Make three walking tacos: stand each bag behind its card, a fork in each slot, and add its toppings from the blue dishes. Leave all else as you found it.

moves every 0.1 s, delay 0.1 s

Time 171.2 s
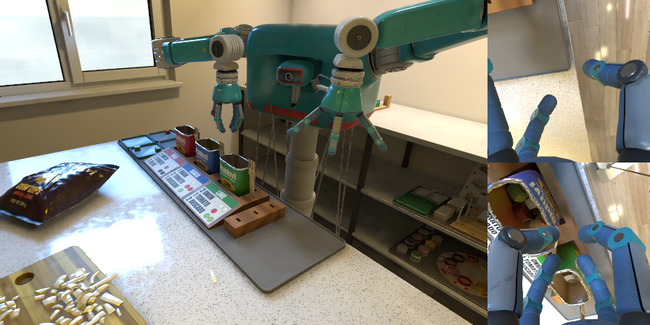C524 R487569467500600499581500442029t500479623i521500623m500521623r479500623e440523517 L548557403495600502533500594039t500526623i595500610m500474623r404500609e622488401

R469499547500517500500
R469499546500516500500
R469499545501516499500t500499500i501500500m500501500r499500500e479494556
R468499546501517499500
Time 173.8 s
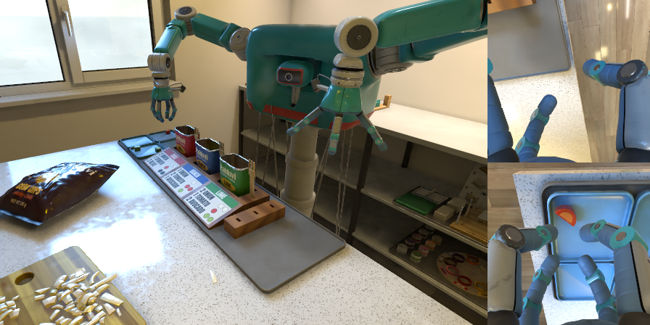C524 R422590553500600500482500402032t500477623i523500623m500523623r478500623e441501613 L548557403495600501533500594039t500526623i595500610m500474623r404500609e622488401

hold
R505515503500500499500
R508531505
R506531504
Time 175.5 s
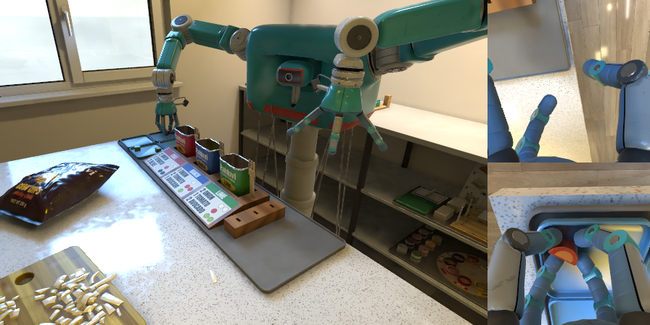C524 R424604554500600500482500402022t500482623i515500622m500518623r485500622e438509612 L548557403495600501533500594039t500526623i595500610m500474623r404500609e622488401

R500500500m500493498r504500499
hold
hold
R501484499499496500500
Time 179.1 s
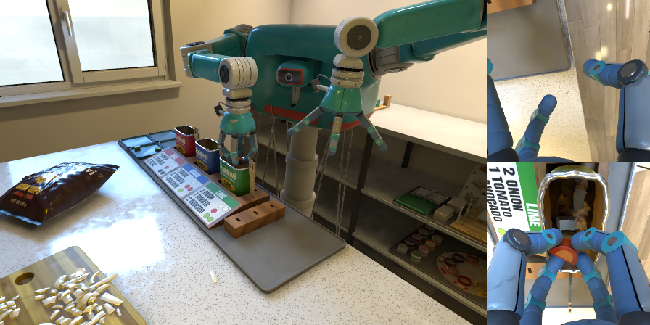C524 R497579430500600500598500481021t500483623i513500621m500517623r486500622e466526496 L548557403495600501533500594039t500526623i595500610m500474623r404500609e622489401

Rm501495499r502498499
Rm501497499r502498499
Rt500501500m500499499r501499500
Rt500499500i501500500m500501500r499500500
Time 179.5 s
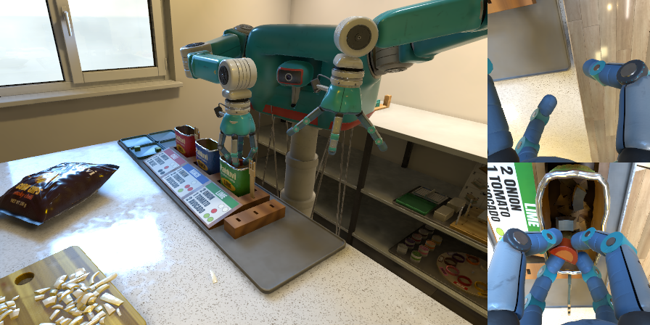C524 R497580430501600500598499482021t500483623i512500622m500517624r486500622e466526496 L548557403495600501533500594039t500526623i595500610m500474623r404500609e622488401

Rt500498500i503500500m500502500r498500500
Rt500496500i504500500m500503500r496500500
Ri504500501m500503500
Rt500498500i505500501r496500500
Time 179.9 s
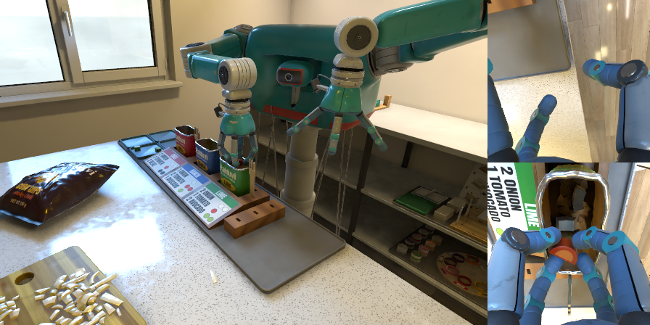C524 R497580430501600500598499482026t500480623i514500622m500519624r484500622e466526496 L548557403495600501533500594039t500526623i595500610m500474623r404500609e622488401

Ri505500501
R499496501e499494499
R493486502
R483477504500499501500r499500501
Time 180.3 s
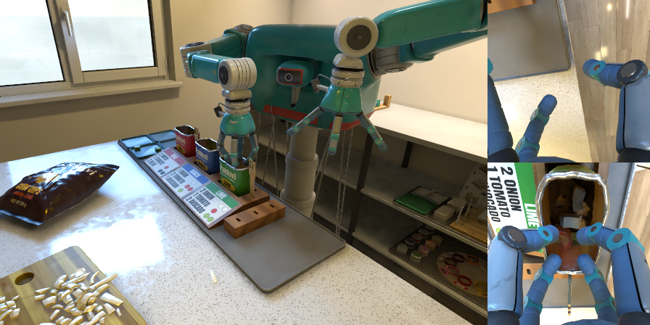C524 R496579430501600500598499482030t500479623i519500623m500521624r480500622e466525496 L548557403495600501533500594039t500526623i595500610m500474623r404500609e622488401

R467482507i501500501r499500501
R453493511499499500500
R448501518500499500500i501500500m500500499r499500500
R450503523500498500500
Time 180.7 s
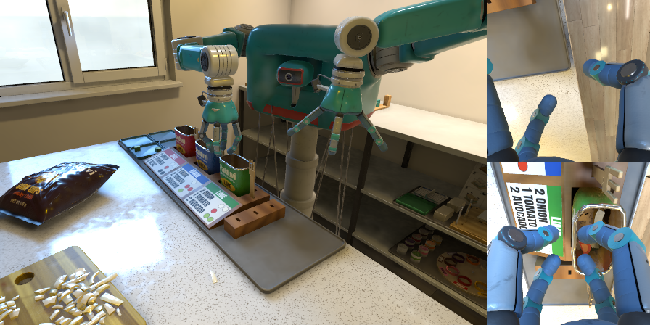C524 R483573433500600500599500483030t500479623i521500623m500521624r479500623e457522501 L548557403495600501533500594039t500526623i595500610m500474623r404500609e622488401

R455504530
R459506536500499500500
R461508539e467504540
R462508540500499500500
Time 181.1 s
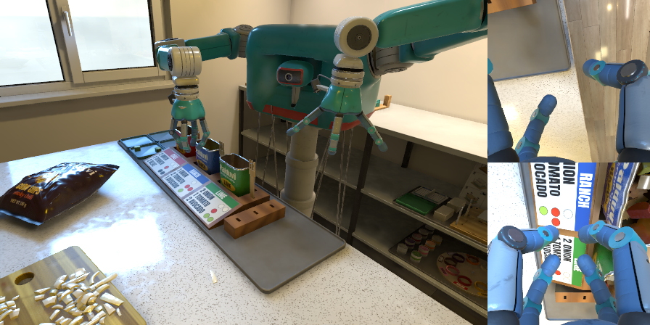C524 R463576446501600500599499485030t500479623i521500623m500521623r478500623e442525515 L548557403495600501533500594039t500526623i595500610m500474623r404500609e622488401

R464508540
R464508541500499501500t500501500r501500500
R463508541
R463508540500498500500
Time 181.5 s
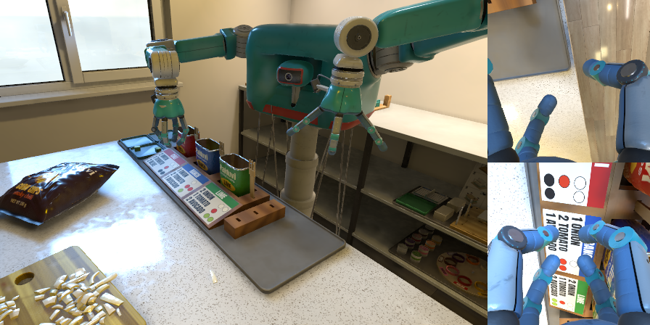C524 R446580463500600500599500486030t500479623i521500623m500521623r478500623e430526534 L548557403495600501533500594039t500526623i595500610m500474623r404500609e622488401

R464508540
R464508540
R464508540500499500500e493496540
R463508541i499500500m500499500e495494539
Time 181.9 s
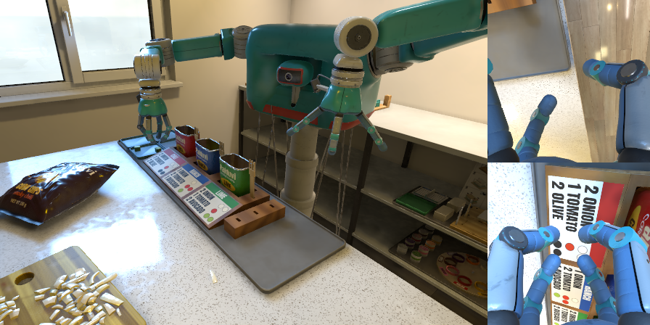C524 R430584481500600499599500488029t500479623i521500623m500521623r479500623e424527554 L548557403495600501533500594039t500526623i595500610m500474623r404500609e622488401

R463508541500499501500
R465508539
R468506535500499500500
R474505529
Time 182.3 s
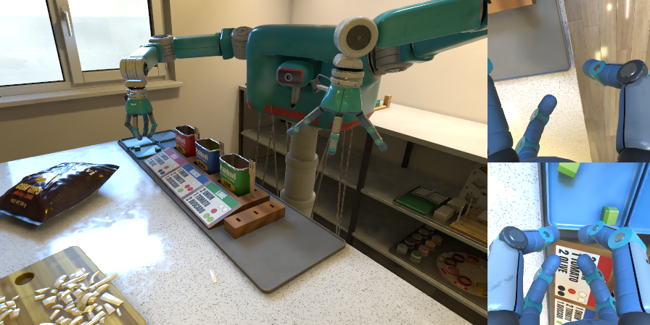C524 R414588499500600499599500489028t500479623i520500623m500521623r479500623e423525570 L548557403495600501533500594039t500526623i595500610m500474623r404500609e622489401

R485502516
R496500505
hold
hold
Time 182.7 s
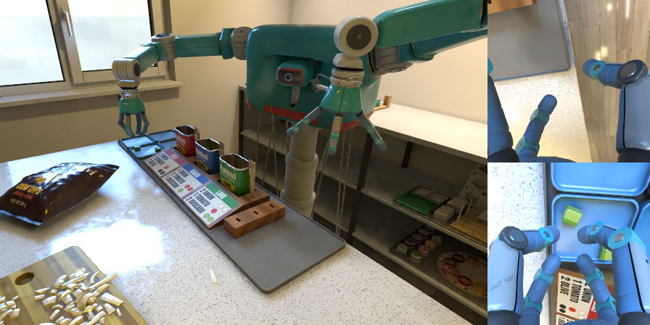C524 R407590507500600499600500490028t500479623i520500623m500520623r479500623e424524577 L548557403495600501533500594039t500526623i595500610m500474623r404500609e622488401

R499515504501499500500
R498530507
R499531506
R500522502
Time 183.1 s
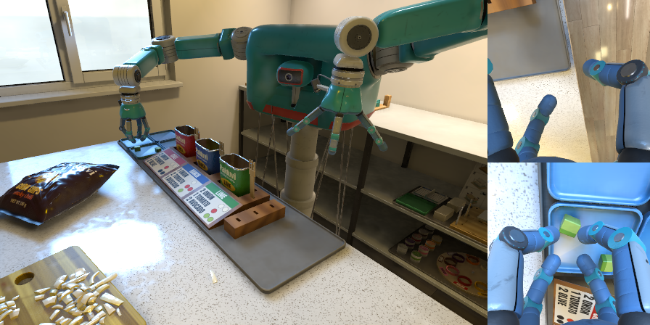C524 R406597508500600500600500491028t500479623i520500623m500520623r479500623e424527576 L548557403495600501533500594039t500526623i595500610m500474623r404500609e622489401

R500512501
R501505501
R501502501
R502503501
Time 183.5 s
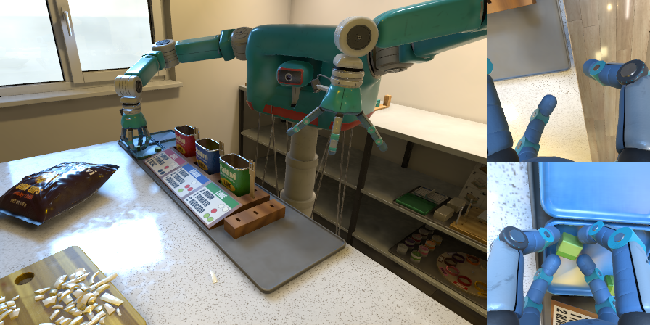C524 R406604509500600500600500491027t500480623i520500623m500520623r479500623e424531576 L548557403495600501533500594039t500526623i595500610m500474623r404500609e622489401

hold
Ri501500501
Rt500504500i497500501m500497500r504500500
Rt500505500m500496500
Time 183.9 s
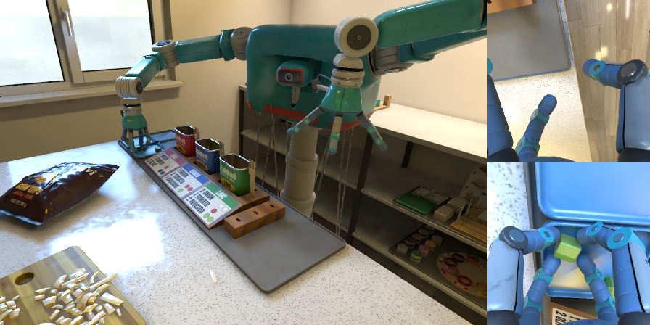C524 R406604509500600500600500491028t500480623i519500623m500520623r479500623e424531576 L548557403495600501533500594039t500526623i595500610m500474623r404500609e622488401

Rt500505500i495500500m500496500r505500500
Rt500505500i495500500m500496500r505500500
Rm500495500r505500500
Rt500503499i497500499m500496499r503500499
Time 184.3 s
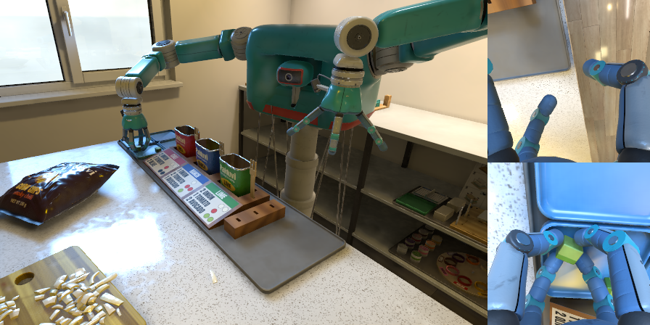C524 R406604509500600500600500491020t500484623i515500623m500517623r484500623e424531576 L548557403495600501533500594039t500526623i595500610m500474623r404500609e622489401

Rt500504497i494500496m500493496r506500496
hold
Ri495500497r505500497
hold
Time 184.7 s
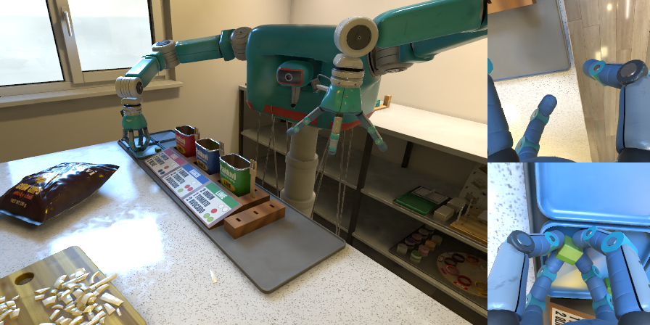C524 R406605509500600500600500491017t500486623i514500622m500516623r485500622e424531576 L548557403495600501533500594039t500526623i595500610m500474623r404500609e622489401

hold
R502483499
R506468495
R517467484500501501500e497484490
R530474472e497491478
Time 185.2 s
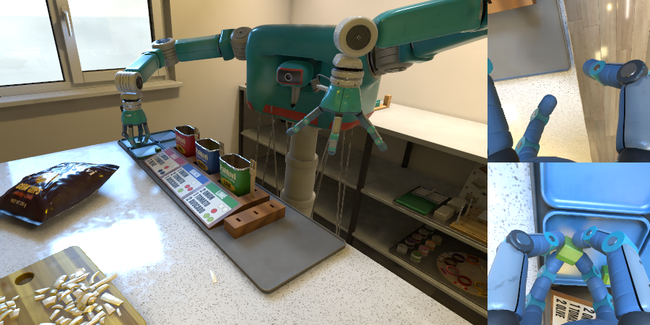C524 R407598508500600500600500491017t500486622i514500622m500516622r485500622e424528576 L548557403495600501533500594039t500526623i595500610m500474623r404500609e622488401

R536480464500501500500
R537483462
R538484463500501499500
R539485463500501500500
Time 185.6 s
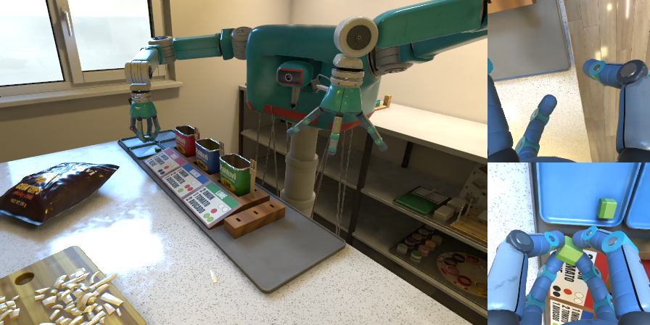C524 R421589493499600500599501489017t500486622i514500622m500516622r485500622e423526565 L548557403495600501533500594039t500526623i595500610m500474623r404500609e622489401

R539485463500501500500
R538485463500501500500
R538485463
R538485463499501500500
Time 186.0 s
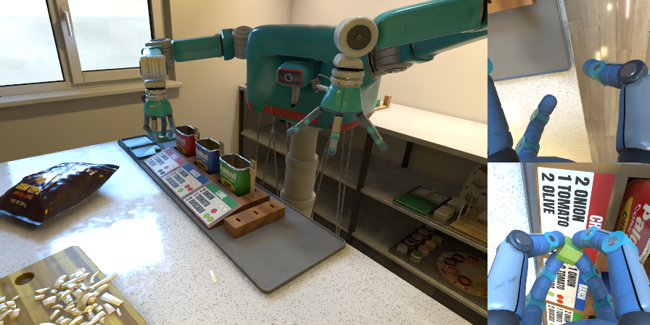C524 R438583476500600501599500488017t500486622i514500622m500516622r485500622e426527547 L548557403495600501533500594039t500526623i595500610m500474623r404500609e622489401

R538485462499502500500
R538485463
R538485463500501500500e523490458
R539485463
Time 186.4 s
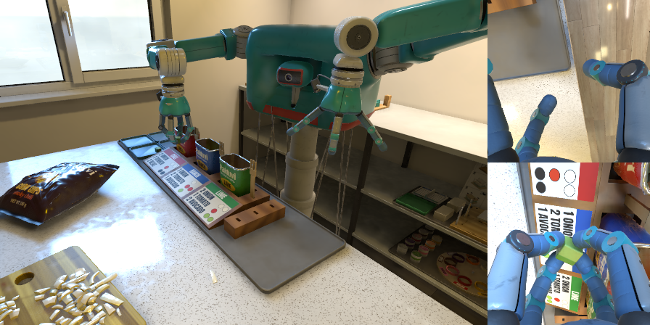C524 R454577459500600500599501486017t500486622i514500622m500516622r485500622e433526528 L548557403495600501533500594039t500526623i595500610m500474623r404500609e622489401

R540486465499501500500
R543488468
R546490472500501500500
R549494477500501500500
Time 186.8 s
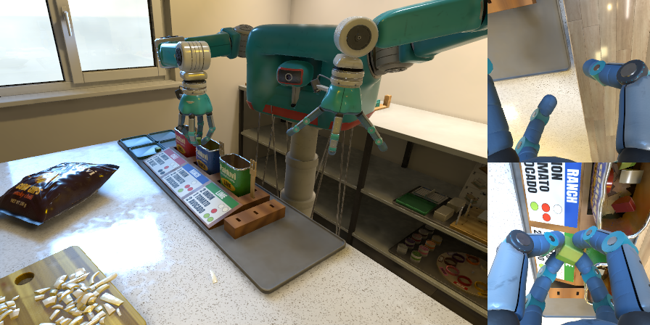C524 R472572444500600500599500485017t500486622i514500622m500516622r485500622e445522511 L548557403495600501533500594039t500526623i595500610m500474623r404500609e622488401

R551501483499501500500
R547510489499501500500
R531520494
R514525497
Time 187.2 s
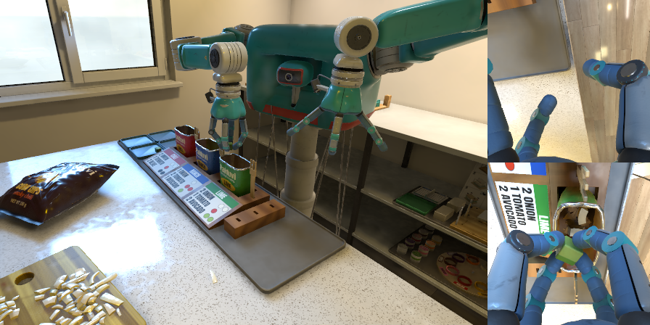C524 R493573435499600500599501483017t500486622i514500622m500516622r485500622e460523499 L548557403495600501533500594039t500526623i595500610m500474623r404500609e622488401

R503517500500501500500
R501505501
hold
hold
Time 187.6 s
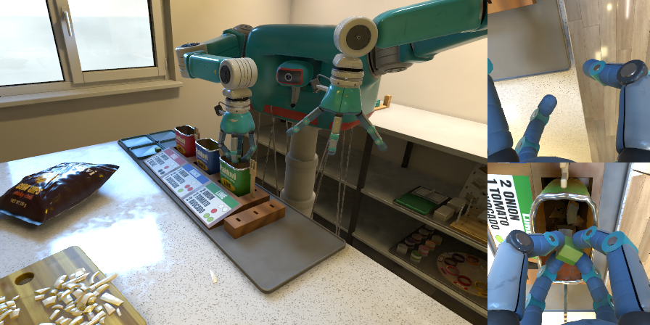C524 R496580434499600500598501482017t500486622i514500622m500516622r485500622e463527498 L548557403495600501533500594039t500526623i595500610m500474623r404500609e622488401

hold
hold
hold
R500498502
hold
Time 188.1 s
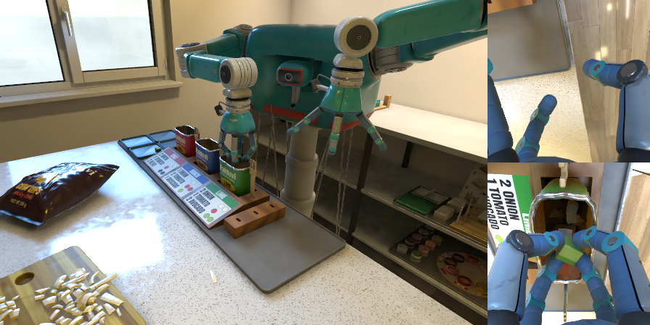C524 R496580434499600500598501482017t500486622i514500622m500516622r485500622e463527498 L548557403495600501533500594039t500526623i595500610m500474623r404500609e622488401

hold
hold
Rt500503499i497500499m500496498r503500499
Rt500501500i499500500m500499500r501500500
Rt500499500i501500500m500501500r499500500
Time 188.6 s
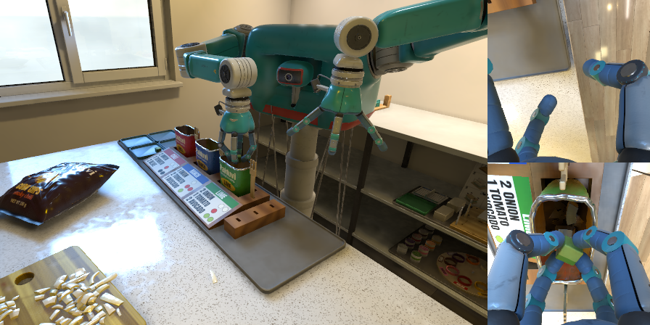C524 R496580434499600500598501482017t500486623i514500622m500516622r485500622e462527498 L548557403495600501533500594039t500526623i595500610m500474623r404500609e622488401

Rt500498500i502500500m500502500r498500500
hold
hold
R500496501t500499500i502500500r499500500
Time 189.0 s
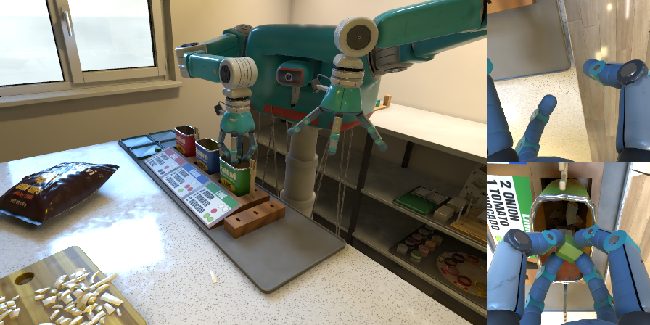C524 R496580434499600500598501482021t500484623i516500623m500518622r483500623e462527498 L548557403495600501533500594039t500526623i595500610m500474623r404500609e622488401

R497484501t500498500i502500500r499500500
R491473503499500499500t500498500i503500500m500501500r498500500e490484504
R476475507m500501501
R460483512499500499500t500498501m500502501r498500501
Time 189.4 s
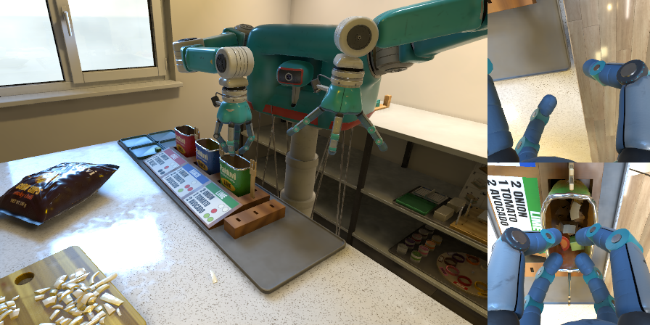C524 R493573435500600499598500482023t500482623i518500623m500518622r482500622e460523499 L548557403495600501533500594039t500526623i595500610m500474623r404500609e622488401

R453492518i501500501
R453498523499500499500t500499500
R457501529
R462502535499500500500t500499500i501500500m500501500r499500500
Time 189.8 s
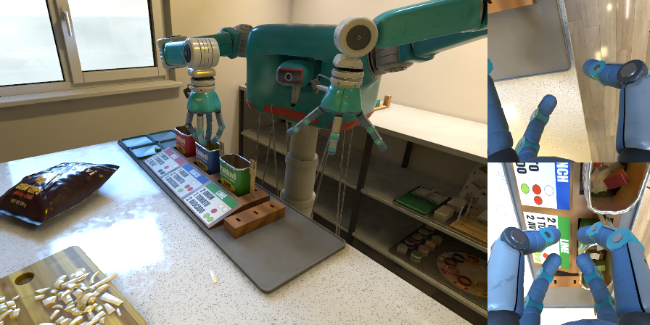C524 R473570444502600498598498482026t500480623i520500623m500520623r480500623e447522510 L548557403495600501533500594039t500526623i595500610m500474623r404500609e622488401

R466503540499500500500t500499500
R468503542499500499500e471500544
R469502542e475500545
R469502543500500499500t500499500i501500500m500501500r499500500e479502546
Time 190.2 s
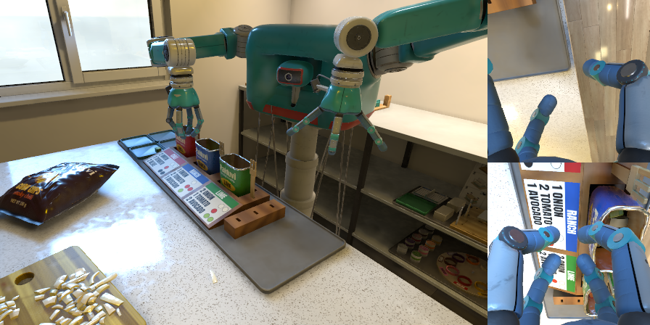C524 R458572461502600496598497482028t500480623i520500623m500520623r480500623e433524528 L548557403495600501533500594039t500526623i595500610m500474623r404500609e622488401

R469503543e482502549
R470503543499500499500i501500500e486499548
R470503542
R469503542t500499500i501500500m500501500r499500500
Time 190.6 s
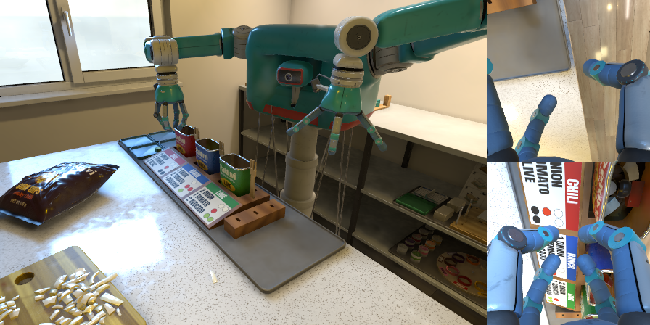C524 R445574480504600495598495482029t500479623i521500623m500521623r479500623e425524549 L548557403495600501533500594039t500526623i595500610m500474623r404500609e622488401

R469503542499500500500
R470505542499500499500
R474514537
R479524529
